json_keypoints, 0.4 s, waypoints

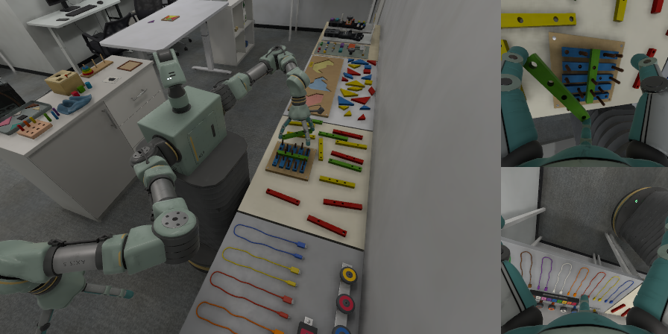R 165 -586 197, 0 0 -100, 0 100 0, 142, tips 0 -108 127, 96 55 129, -96 55 129. L 388 297 121, 24 -24 -94, 67 -66 34, 142, tips 0 80 146, 81 -41 141, -80 -40 142. Base. Camera 621 -488 838, -36 55 -75, 87 49 -5
{"right": {"points": [164.8, -586.6, 317.2, 164.5, -667.5, 197.1, 164.5, -505.4, 197.3], "thumb": [0.0, -108.1, 127.4], "index": [95.7, 55.2, 128.7], "middle": [-95.7, 55.2, 128.7]}, "left": {"points": [359.4, 326.7, 234.0, 442.1, 243.6, 149.0, 334.2, 351.1, 93.5], "thumb": [0.0, 80.3, 145.7], "index": [81.4, -41.5, 141.1], "middle": [-79.6, -40.5, 142.2]}, "base": [0.0, 0.0, 0.000]}

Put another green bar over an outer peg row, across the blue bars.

{"right": {"points": [164.6, -586.6, 317.4, 164.4, -667.5, 197.3, 164.4, -505.4, 197.5], "thumb": [0.0, -108.8, 126.7], "index": [95.9, 55.4, 128.4], "middle": [-95.9, 55.4, 128.4]}, "left": {"points": [363.6, 321.5, 230.9, 414.4, 216.0, 145.7, 347.7, 353.1, 90.5], "thumb": [0.0, 81.0, 145.4], "index": [66.4, -38.2, 147.5], "middle": [-65.0, -37.5, 148.0]}, "base": [0.0, -0.1, 0.000]}
